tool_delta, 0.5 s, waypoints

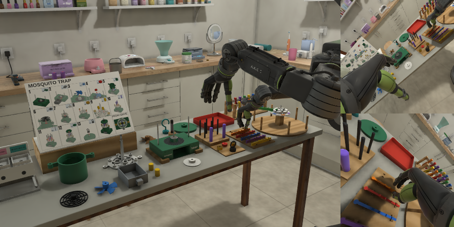R 369 607 1515, 1 100 0, -51 1 86, 16, tips 15 32 125, 23 62 126, 6 62 126, -10 40 66, -21 39 60. L 169 335 1048, 0 100 0, 36 0 -93, 96, tips 15 12 123, 21 -106 124, 4 -106 125, -13 -107 122, -28 -104 102. Base. Camera 646, -1 33 94, 100 2 0

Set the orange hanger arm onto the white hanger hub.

R501502524500501501499t500500500i500499500m500499500r500500500l500500499 L500500500500500500500 B500500500
